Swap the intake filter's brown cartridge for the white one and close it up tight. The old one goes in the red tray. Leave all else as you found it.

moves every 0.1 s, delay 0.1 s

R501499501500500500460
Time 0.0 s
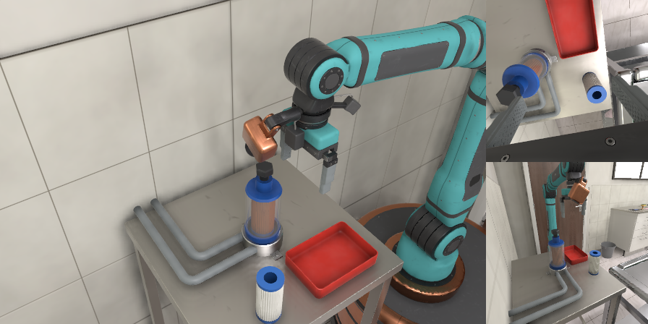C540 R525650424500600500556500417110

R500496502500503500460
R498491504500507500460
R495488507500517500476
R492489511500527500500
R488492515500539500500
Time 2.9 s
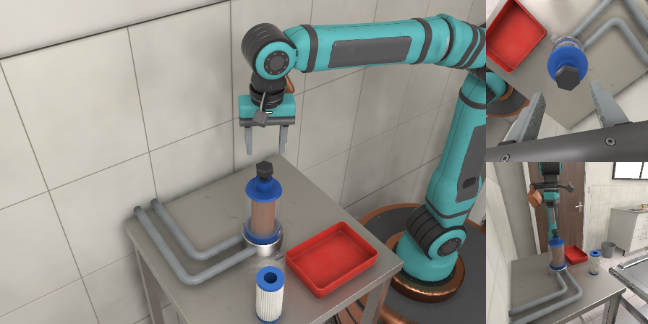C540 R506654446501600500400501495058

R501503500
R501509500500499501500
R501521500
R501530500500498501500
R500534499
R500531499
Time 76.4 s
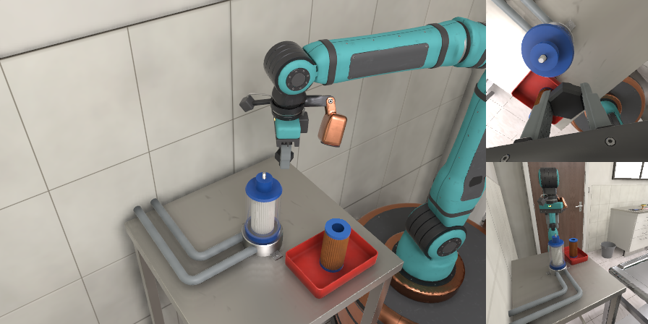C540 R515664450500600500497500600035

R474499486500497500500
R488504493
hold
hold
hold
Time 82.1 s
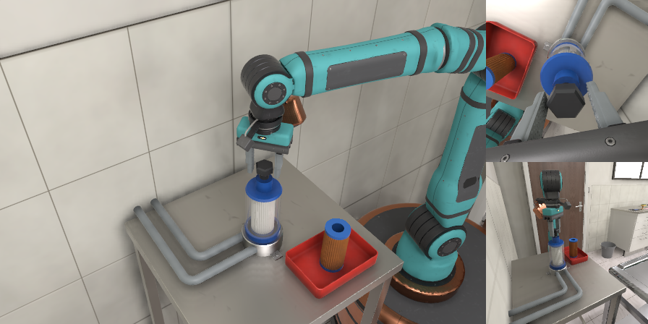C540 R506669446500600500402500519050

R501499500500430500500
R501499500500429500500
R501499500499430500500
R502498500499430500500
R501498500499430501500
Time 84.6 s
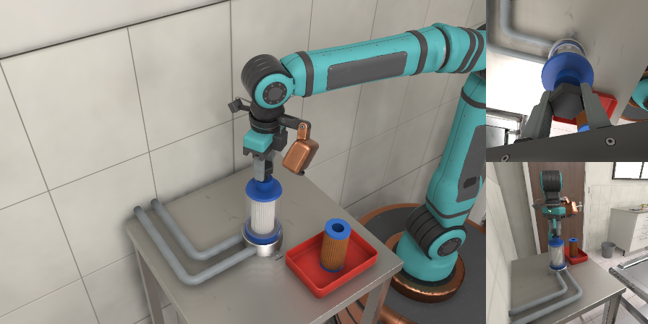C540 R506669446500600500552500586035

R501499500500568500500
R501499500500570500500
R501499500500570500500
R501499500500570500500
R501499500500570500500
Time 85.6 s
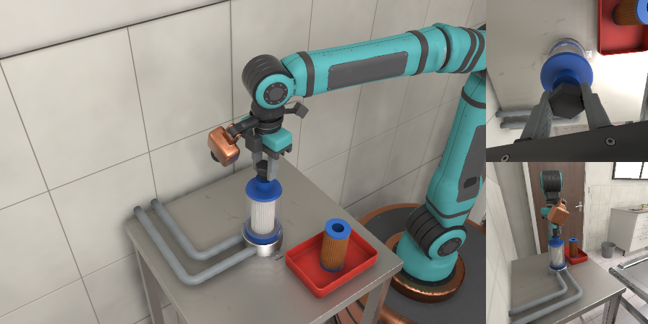C540 R506669446500600500558500418035

R500499500500570500500
R500499500500571500500
R500499500500571500500
R500499501500571500500
R500499501500570500500
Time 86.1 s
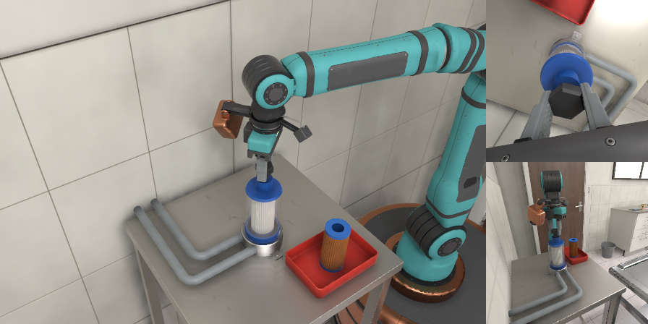C540 R506669446500600500459500409035

R500499501500570500500
R500499501500570500500
R500499501500571500500
R500499501500571500500
R500499501500571500500
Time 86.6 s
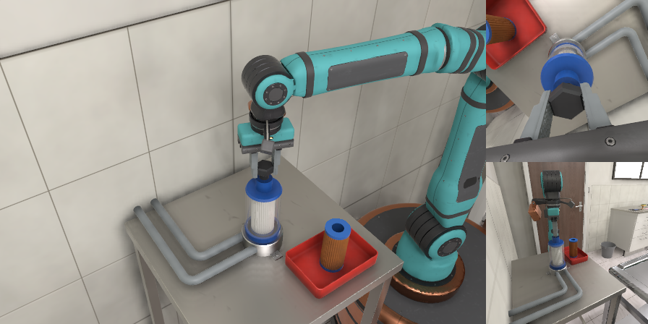C540 R506670445500600500401500488035

R501499501500571500500
R501499501500570500500
R501499501500556500500
R501499501500534500500
hold
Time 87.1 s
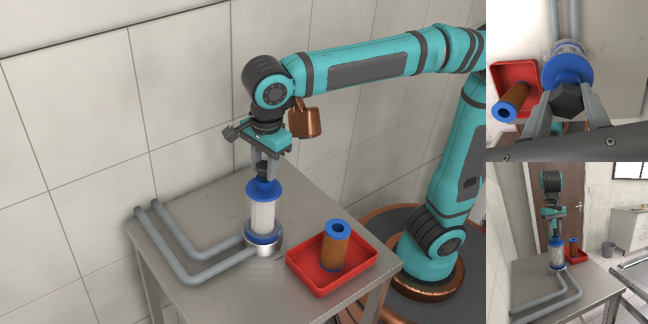C540 R506670446500600500437500578035

hold
hold
hold
R501499501500499500515
R501499501500495500500
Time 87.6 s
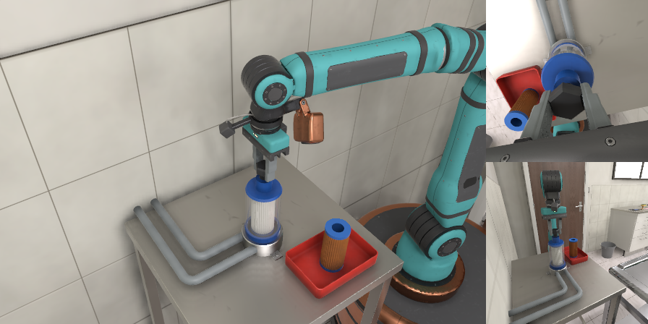C540 R506670446500600500448500585037

R501499500500476500500
R501499500500455500500
R501499500500438500500
R501499500500432500500
R501499500500430500500
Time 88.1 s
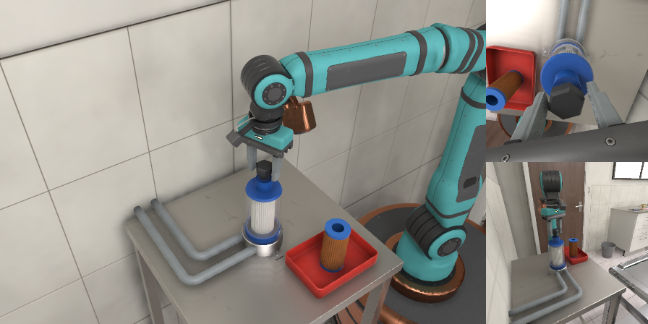C540 R506670446501600500412500548050

R501499500500430501500
R501499500500430501500
R502499500500430500500
R502499500500429500500
R501499500500429500500
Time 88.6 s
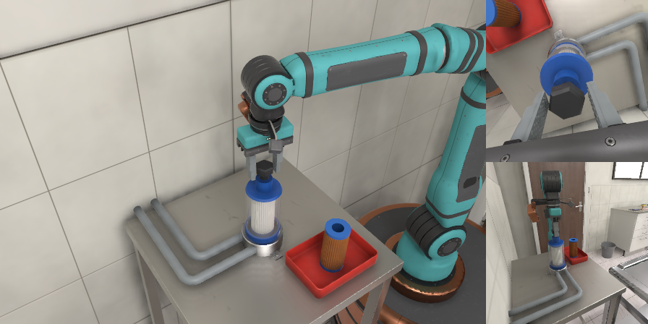C540 R506670446500600500414501449050

R501498500499429500500
R501498501499430500500
R501499501500430500500
R501499501500430501500
R501499500500430501500
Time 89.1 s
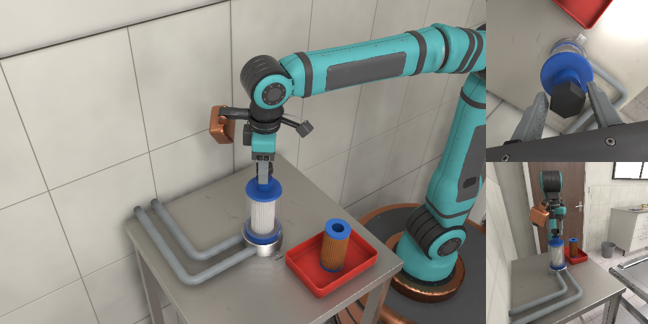C540 R506670446501600500501500400050

R501499500499430500500
R501499500500429500500
R501499500500429500500
R502498500500429500500
R502498500500430500500
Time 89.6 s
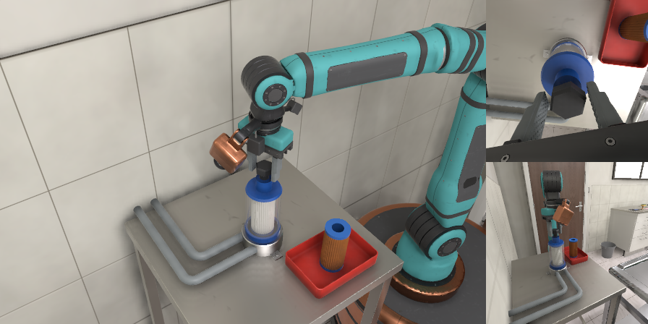C540 R506670446500600501587501450050

R501499500500430500500
R501499500500430500500
R501499501500430499500
R501499501500430499500
R501499500500431499500
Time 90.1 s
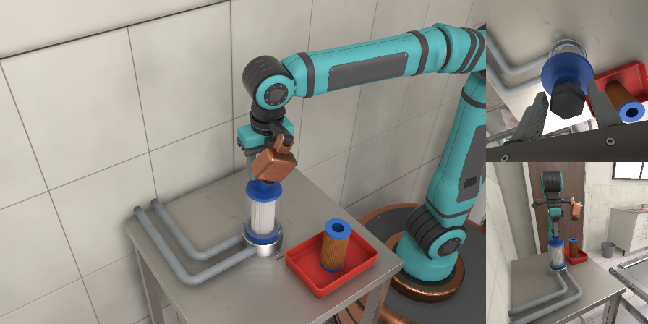C540 R506670446500600500587500549050

R501499500500448500500
R501499500500470500460
R501499500500490500460
R501499500500500500460
R501499500500519500490
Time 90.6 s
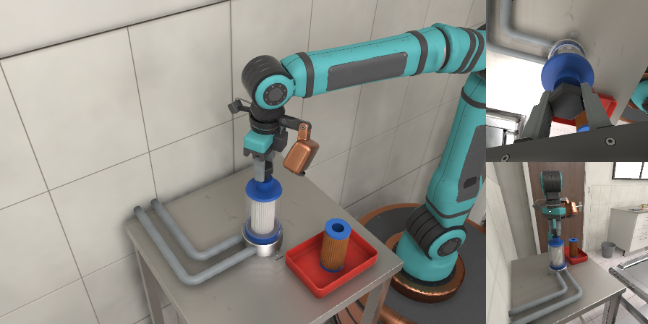C540 R506670446500600500547500588035

R501499500500541500490
R501499500500559500490
R501499500500568500500
R501499500500570500500
R501499500500570500500
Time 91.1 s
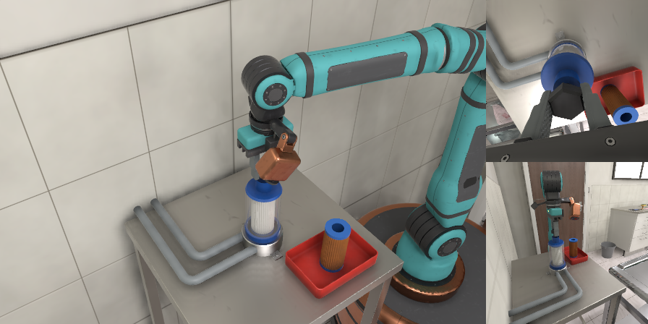C540 R506670446500600500592500539035

R501499500500570500500
R501499500500570500500
R501499500500571500500
R500499500500571500500
R500499500500571500500
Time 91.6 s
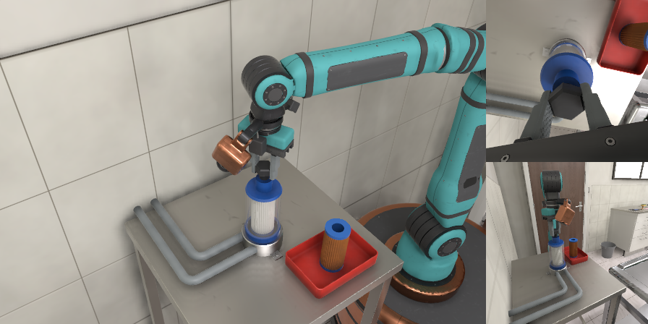C540 R506670446500600500580500440035

R500499500500570500500
R500499500500570500500
R500499500500570500500
R500499500500571500500
R500499500500571500500
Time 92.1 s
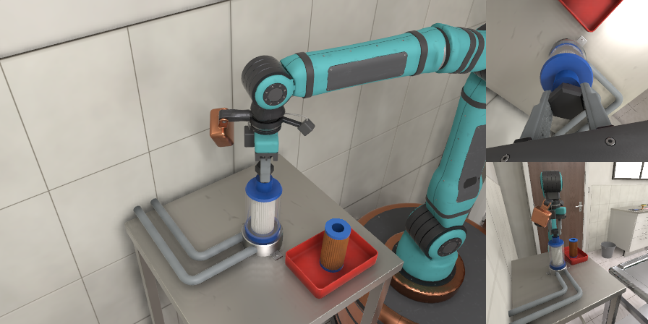C540 R506670446500600500490500401035

R500499501500571500500
R500499501501570500500
R500499501501570500500
R500499501500571500500
R500499501500571500500
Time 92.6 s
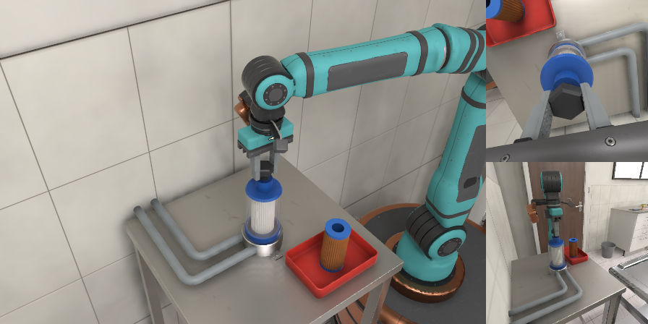C540 R506670445500600500409500459035

R500499501500571500500
R501499501500570500500
R501499501500570500500
R501499501500570500500
R501499501500556500500
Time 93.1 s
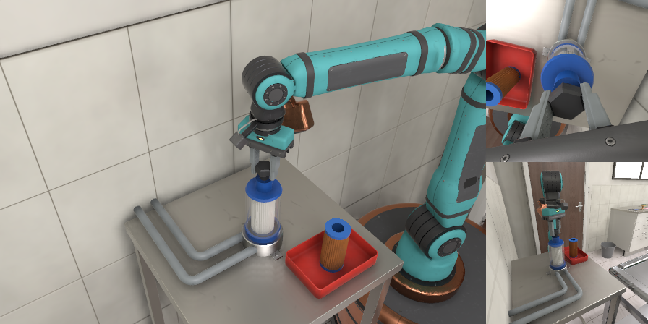C540 R506670445500600500418500558035

R501499501500534500500
hold
hold
hold
hold
R501498501500499500515
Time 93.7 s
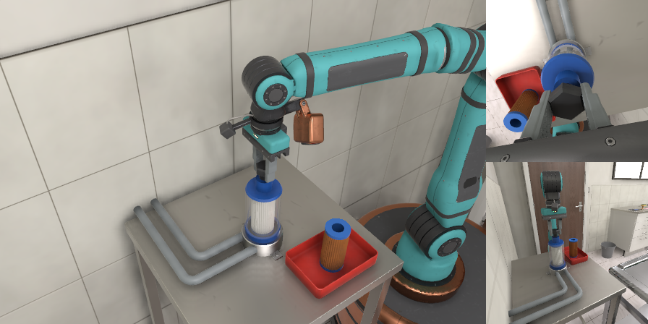C540 R506670446500600500447500585035

R501498501500495500500
R501498501500476500500
R501499500500455500500
R501499500500439500500
R501499500500432500500
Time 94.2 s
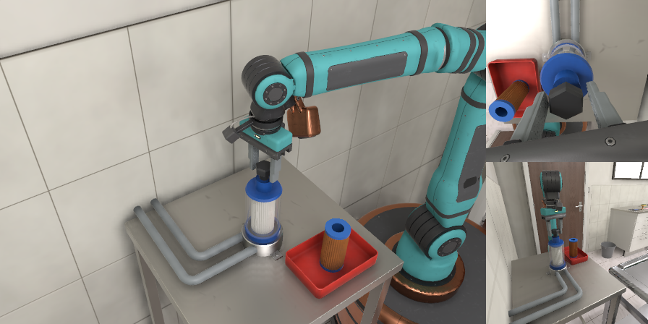C540 R506670446500600500423500564050

R501499500500430500500
R502499500500430500500
R502499500500430500500
R502499500500430500500
R501499500500429501500
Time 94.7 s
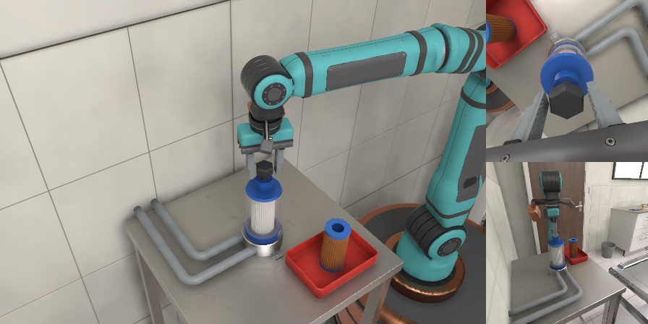C540 R506670446501600500405501468050

R501499500500429501500
R501499500500430501500
R501499500500430500500
R501499500500430500500
R501499500500429500500
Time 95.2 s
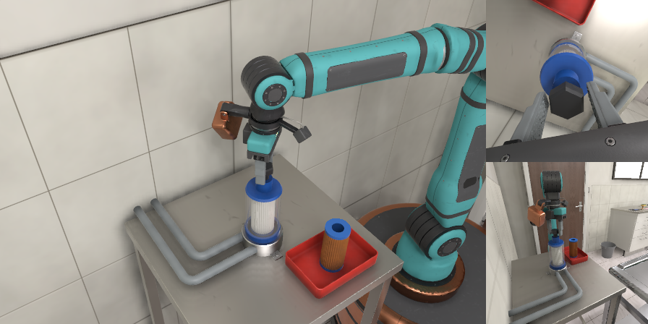C540 R506670446500600500480500402050

R501498501499429500500
R501498501499430500500
R501499501499430500500
R501499500500430500500
R501499500500429500500
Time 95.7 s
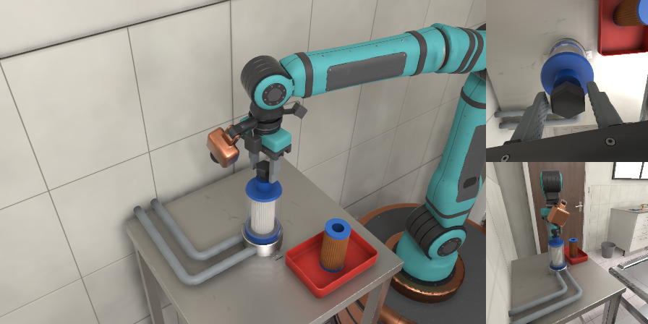C540 R506670446500600500574500433050

R501499500500429500500
R501499500499430500500
R501499500499430500500
R501499500500430500500
R501499500500430500500
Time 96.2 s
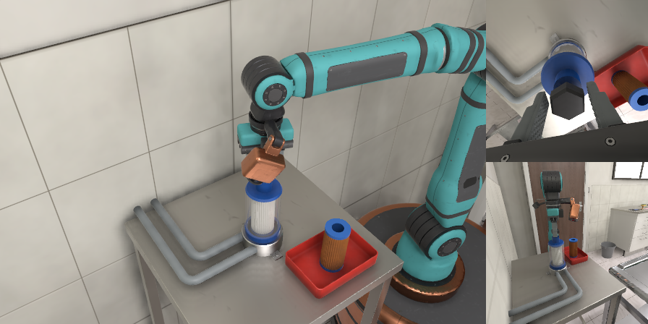C540 R506670446500600500595500530050

R501499500500431500500
R501498500500448500500
R501498500500470500460
R502499500500490500460
R502499500500500500460
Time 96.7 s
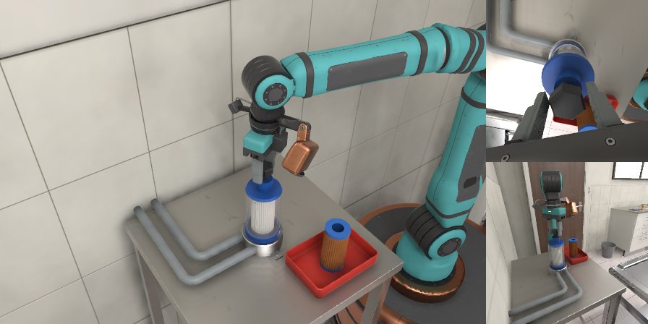C540 R506670446500600500548500588038

R501499500500519500490
R501499500500541500490
R501499500500560500490
R501499500500568500500
R501499500500570500500
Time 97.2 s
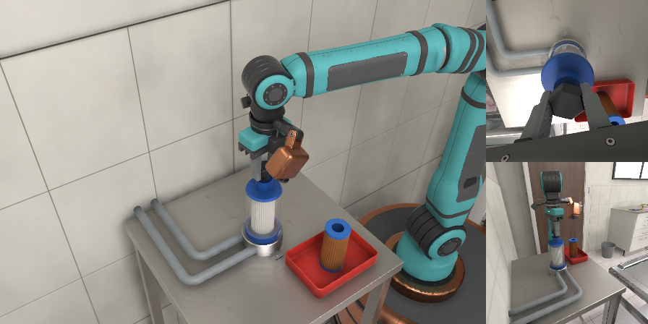C540 R506670446500600500582500557035

R501499500500570500500
R501499500500570500500
R501499500500570500500
R501499500500571500500
R500499500500571500500
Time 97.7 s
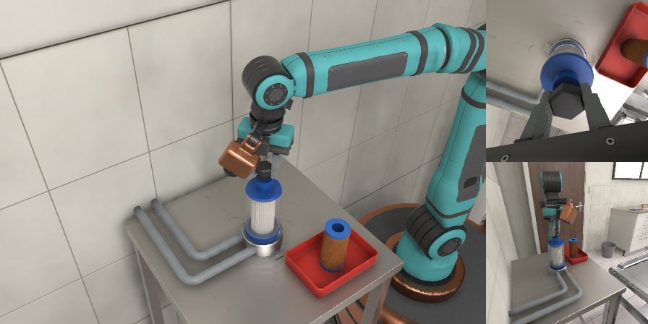C540 R506670446500600500591500458035

R500499500500571500500
R500499500500570500500
R500499500500570500500
R500499500500570500500
R500499500500571500500
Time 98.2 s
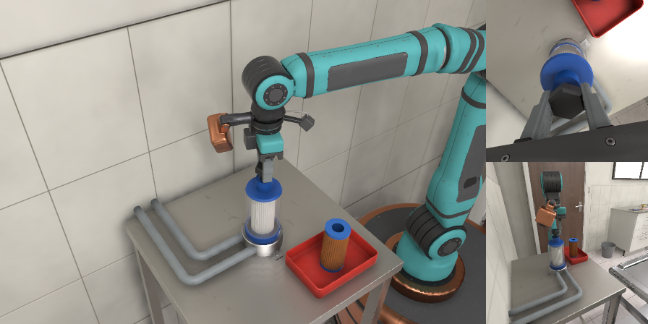C540 R506670446500600500510500401035

R500499500500571500500
R500499501500571500500
R500499501500570500500
R500499501500570500500
R500499501500570500500
